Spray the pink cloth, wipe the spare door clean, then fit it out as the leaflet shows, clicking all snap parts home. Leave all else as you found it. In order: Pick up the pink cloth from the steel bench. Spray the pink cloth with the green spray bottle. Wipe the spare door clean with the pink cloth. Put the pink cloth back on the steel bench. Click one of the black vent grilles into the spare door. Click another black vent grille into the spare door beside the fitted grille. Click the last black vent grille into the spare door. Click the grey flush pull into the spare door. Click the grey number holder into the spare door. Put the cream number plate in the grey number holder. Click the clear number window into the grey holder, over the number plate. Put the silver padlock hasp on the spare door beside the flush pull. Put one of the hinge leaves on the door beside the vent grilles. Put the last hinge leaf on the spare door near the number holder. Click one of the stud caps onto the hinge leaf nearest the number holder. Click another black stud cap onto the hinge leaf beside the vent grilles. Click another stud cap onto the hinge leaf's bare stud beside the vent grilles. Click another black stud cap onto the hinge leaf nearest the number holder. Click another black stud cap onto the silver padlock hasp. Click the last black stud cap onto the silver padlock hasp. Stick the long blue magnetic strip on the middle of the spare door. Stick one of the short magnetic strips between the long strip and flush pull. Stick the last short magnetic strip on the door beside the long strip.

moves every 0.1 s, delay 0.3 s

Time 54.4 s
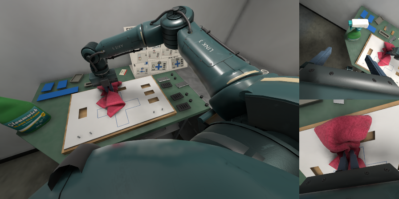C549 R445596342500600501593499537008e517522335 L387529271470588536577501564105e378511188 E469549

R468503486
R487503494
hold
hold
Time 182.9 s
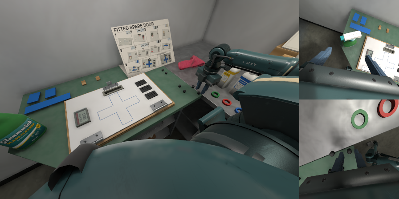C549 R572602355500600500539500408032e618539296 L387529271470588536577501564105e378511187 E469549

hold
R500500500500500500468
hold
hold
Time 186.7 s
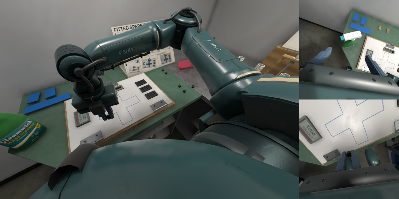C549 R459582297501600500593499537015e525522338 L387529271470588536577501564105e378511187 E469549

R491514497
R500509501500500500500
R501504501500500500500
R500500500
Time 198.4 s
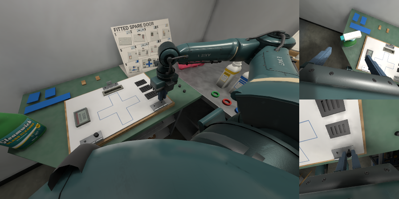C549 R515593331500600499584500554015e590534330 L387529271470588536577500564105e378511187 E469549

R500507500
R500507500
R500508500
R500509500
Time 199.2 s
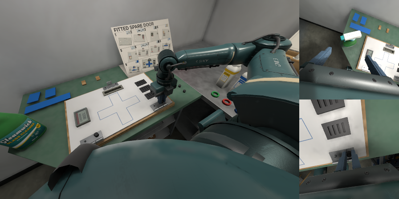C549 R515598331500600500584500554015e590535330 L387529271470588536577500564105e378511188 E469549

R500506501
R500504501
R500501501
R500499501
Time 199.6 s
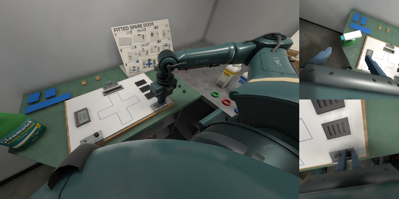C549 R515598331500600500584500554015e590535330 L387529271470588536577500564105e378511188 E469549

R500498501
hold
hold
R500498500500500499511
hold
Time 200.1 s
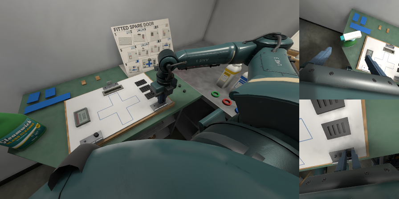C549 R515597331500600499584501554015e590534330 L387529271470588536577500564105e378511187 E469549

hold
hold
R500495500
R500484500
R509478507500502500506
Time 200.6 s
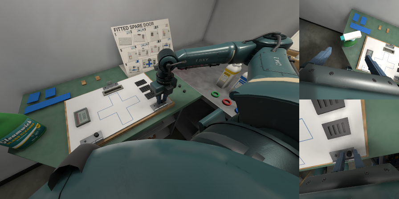C549 R515597331500600499584500554026e590534330 L387529271470588536577500564105e378511187 E469549

R525479518500507500500
R539485528500511500500
R544491532500512500500
R546497533500512500500
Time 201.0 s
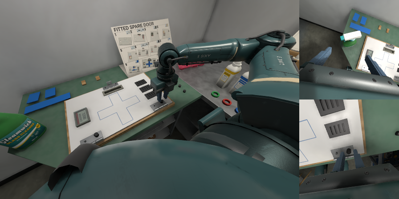C549 R516591332500600499585500553031e591533329 L387529271470588536577500564105e378511187 E469549

R546501533501512500500
R545507533501512499500
R543513531501511499500
R532517523500509500500
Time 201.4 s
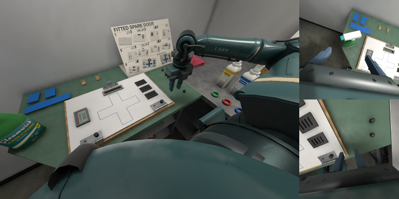C549 R534587345500600499592501538032e604535318 L387529271470588536577500564105e378511187 E469549

R516516511
R503511502
R499505500
hold
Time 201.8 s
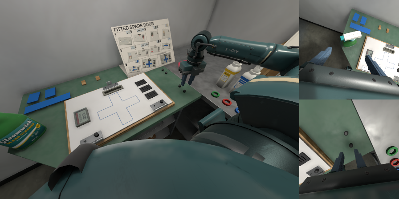C549 R551591358499600500597501523032e610536311 L387529271470588536577500564105e378511187 E469549

hold
hold
hold
hold
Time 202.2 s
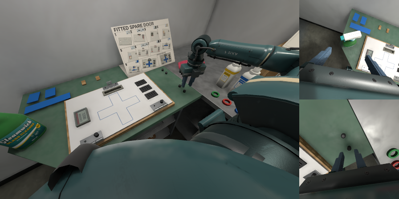C549 R552594358500600500598500522032e610537311 L387529271470588536577500564105e378511187 E469549

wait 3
R500513500
R500525500
R500525499
R500517499
R500511500
R500507500
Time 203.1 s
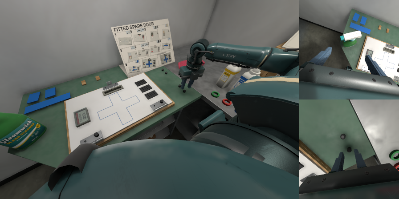C549 R552600358500600500598500522032e610537311 L387529271470588536577500564105e378511187 E469549

R500503500
hold
hold
R500500500500500500468
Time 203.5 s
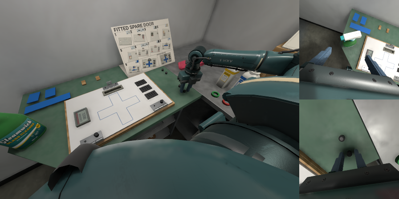C549 R552605358500600500598500522032e609537311 L387529271470588536577500564105e378511187 E469549

hold
hold
hold
hold
hold
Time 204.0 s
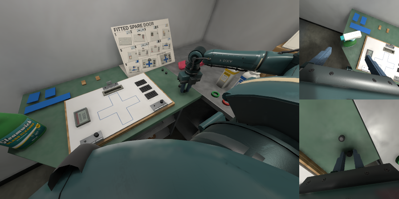C549 R552605358500600500598500522016e609537311 L387529271470588536577500564105e378511187 E469549

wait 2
R500491500
R498481499
R489472493500497500500
R479467487500494499500
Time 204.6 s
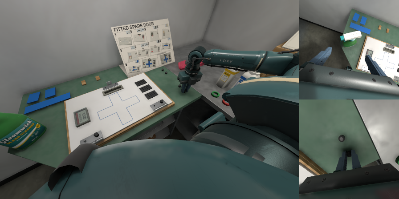C549 R552605358500600500598500522015e609537311 L387529271470588536577500564105e378511187 E469549

R469469481500492499500
R463474477500492500500
R461480475500492500500e483491519 Le500500501
R460483475499492500500
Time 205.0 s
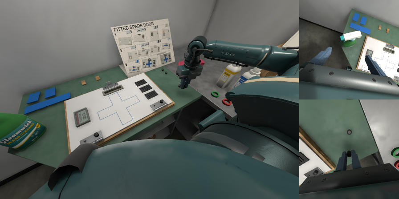C549 R546593354500600500596500527015e609537312 L387529271470588536577500564105e378511187 E469549

R459485475499492500500
R458488473499492501500
R458492473500492501500
R458497474500493500500
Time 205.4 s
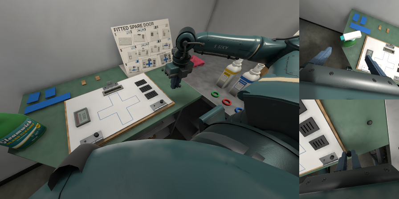C549 R527583342501600500592499540015e599532323 L387529271470588536577501564105e378511187 E469549

R460507475500492500500e463492523
R466516479500493501500
R480518487500495501500
R493515495
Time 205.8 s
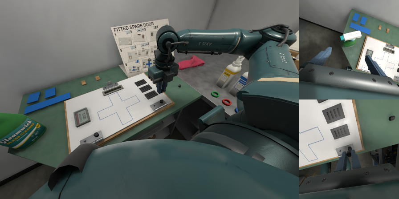C549 R509583331501600500586499550015e584529333 L387529271470588536577501564105e378511187 E469549

R500508499
R501503500
hold
hold
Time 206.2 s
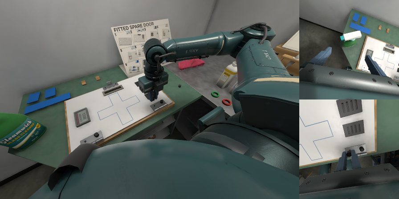C549 R504589327500600500584500554015e579530336 L387529271470588536577501564105e378511187 E469549

hold
R503503497
R505506494499500500500
R504510494
R502511497
R502510498
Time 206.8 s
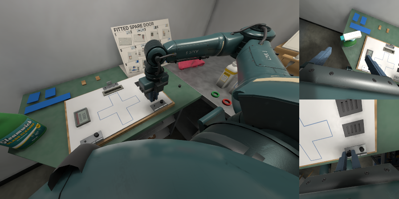C549 R504589327500600500584500554015e579531336 L387529271470588536577500564105e378511187 E469549

R501509499
R500508500
R500507500
R500507500
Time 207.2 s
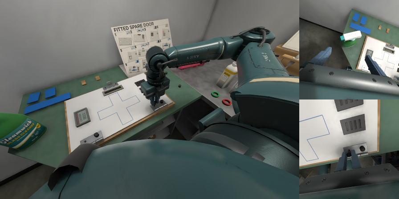C549 R506593325500600499584500554015e580533335 L387529271470588536577500564105e378511187 E469549

R500507500
R500508500
R500509500
R500510500
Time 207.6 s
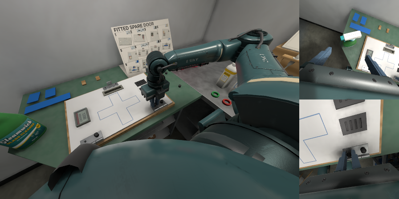C549 R506597325500600499584500554015e580534335 L387529271470588536577500564105e378511187 E469549

hold
hold
R501506500
R500503501
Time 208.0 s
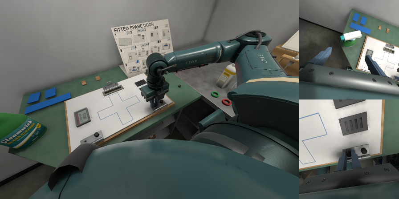C549 R506598325500600500584500554015e580535336 L387529271470588536577500564105e378512188 E469549

R500500501
R500497501
hold
R500497500
hold
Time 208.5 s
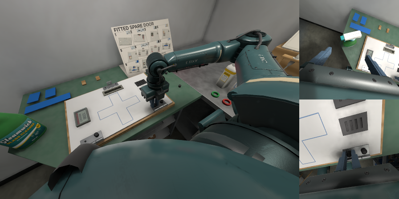C549 R506597325500600499584500554015e580534335 L387529271470588536577500564105e378511187 E469549

hold
R500497500500500500511
hold
hold
hold
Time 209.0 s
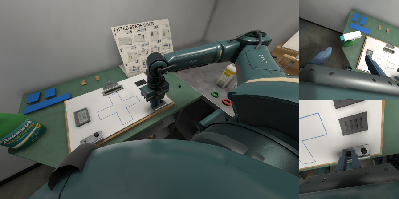C549 R506597325500600499584500554015e580534335 L387529271470588536577501564105e378511187 E469549

R501495500
R500484500
R506475506500502500506
R516471517500505500500
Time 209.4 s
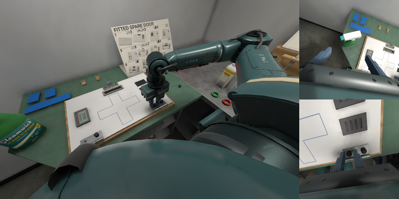C549 R506597325500600500584500554026e580534335 L387529271470588536577500564105e378511187 E469549

R526475528500507500500e526493484
R532483534500508499500e528496482
R535491537500508499500
R535495538500508500500
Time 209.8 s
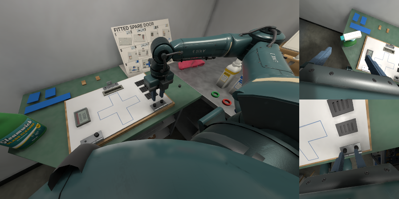C549 R510586330500600500587501550032e584532333 L387529271470588536577500564105e378511187 E469549

R536498538500508500500
R536501538500508500500
R536505538501508499500
R535508538501508499500
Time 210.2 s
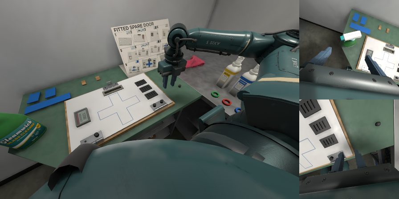C549 R527582348499600499592501538032e598532324 L387529271470588536577500564105e378511187 E469549

R533515535501507499500
R530524531500507500500
R522526523501506500500
R510521511
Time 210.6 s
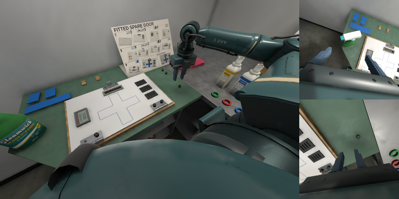C549 R541586364500600500596500527032e602534320 L387529271470588536577500564105e378511187 E469549

R501512502
R499505499
R499501499500500500500
R500500500
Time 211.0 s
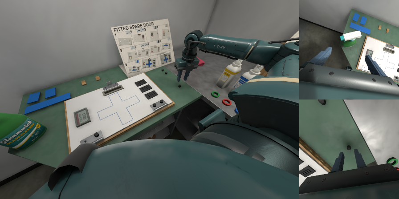C549 R547594370500600500598500522032e603536319 L387529271470588536577500564105e378511187 E469549

hold
hold
R499513500
R499525500
R500526500
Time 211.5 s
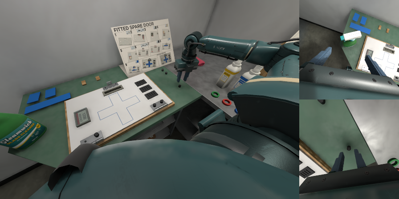C549 R547595370500600500598500522032e603536319 L387529271470588536577500564105e378511187 E469549

R500518500
R500510500
R500506500
R501503500
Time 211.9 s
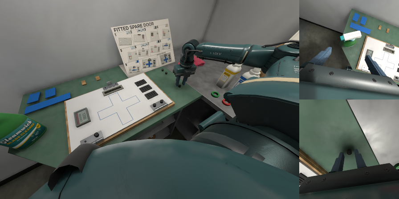C549 R547603370500600500597500522032e602537320 L387529271470588536577501564105e378511187 E469549

hold
hold
R500500500500500500468
hold
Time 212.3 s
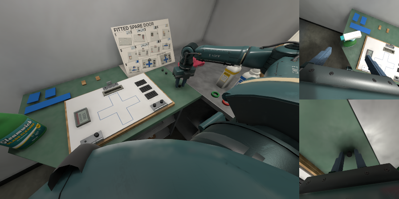C549 R547606370500600500597500522032e602538320 L387529271470588536577500564105e378511187 E469549

hold
hold
hold
hold
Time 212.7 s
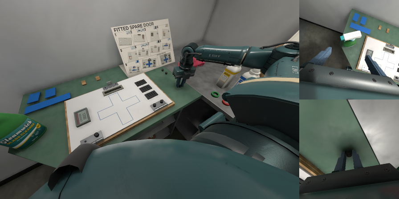C549 R547606370500600500598500522016e602538320 L387529271470588536577500564105e378511187 E469549

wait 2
R500491500
R497482498
R485475489500499500500
R470474478500497500500e494492506 Le500501500
R461477471500496500500
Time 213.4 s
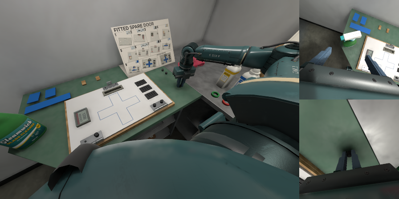C549 R547604370500600500597500522015e602537320 L387529271470588536577500564105e378511187 E469549

R458482468500496500500
R456487466499496500500
R455488467499496500500
R455489467499496500500
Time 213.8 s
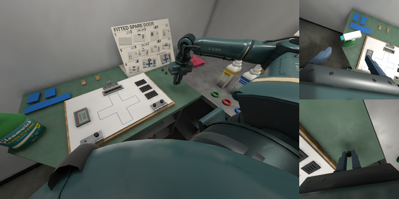C549 R534593360500600501597500526015e599534323 L387529271470588536577500564105e378511188 E469549

R456490466500496500500e470492520
R456492466500496500500e466489520
R455492466500496501500
R455493466499496501500
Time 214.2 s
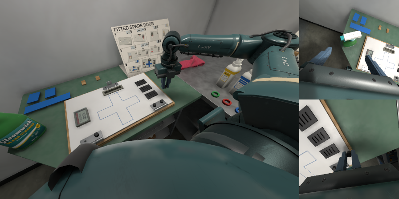C549 R518588348500600500595500531015e591532329 L387529271470588536577501564105e378511187 E469549

R455493466499496500500
R455494466500496500500
R455494467500496501500e447490509
R456495466500496501500e446490505
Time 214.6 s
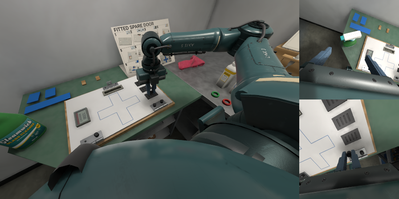C549 R499585333500600500593500537015e574529337 L387529271470588536577501564105e378511187 E469549

R455495466500496501500e444491501
R455496466500496500500
R455497466500496500500
R455498466500496501500
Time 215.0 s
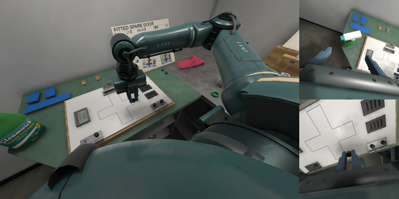C549 R480582318500600500591500542015e551525342 L387529271470588536577501564105e378511187 E469549

R454499466500496501500
R455500466499496501500
R455503466500496501500
R457509468500496501500
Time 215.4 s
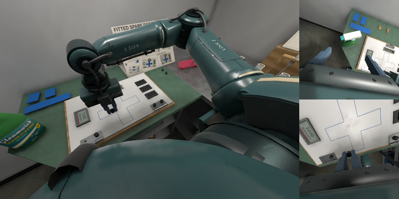C549 R461581303501600500588499547015e527523339 L387529271470588536577501564105e378511188 E469549

R462515472500496501500e459507475
R477517483e476505484
R492515494e492506495
R499509501
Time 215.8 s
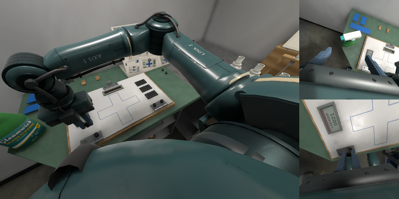C549 R442583289501600500585499552015e505524329 L387529271470588536577501564105e378511188 E469549

hold
hold
hold
hold
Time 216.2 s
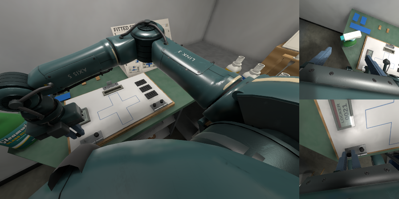C549 R436588284500600500584500554015e499526325 L387529271470588536577501564105e378511187 E469549

R503503496
R505506493
R505510493500500499500
R503511495499499499500
R501511497
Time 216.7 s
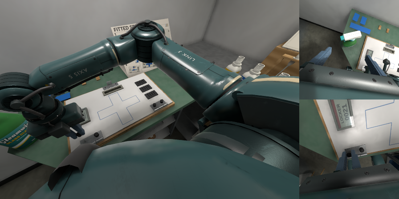C549 R437589283500600500584500554015e499527325 L387529271470588536577500564105e378511187 E469549

R500509500
R500508500
R500507500
R500507500
